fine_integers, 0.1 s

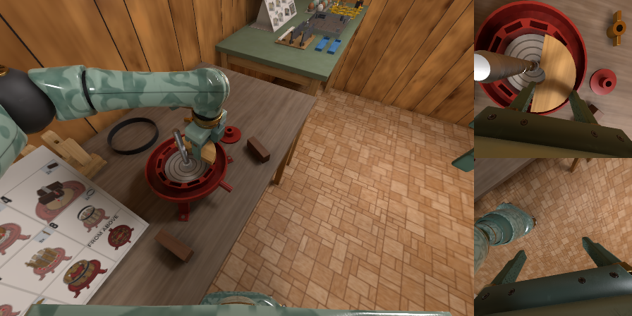R 365 -370 324, 1 1 -100, 70 -71 0, 110. L 517 98 122, 11 17 -98, 86 -51 1, 66. Base. Camera 156 1 546, 60 1 -80, 1 -100 0
36481,-37048,32355,-29019,-11957,-185,11000,51739,9821,12227,-26418,-15005,-2760,6574,0,0,0

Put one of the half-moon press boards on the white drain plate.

36459,-37045,32356,-29023,-11957,-182,11000,51604,10237,11865,-26397,-14844,-2819,5601,15,14,-3
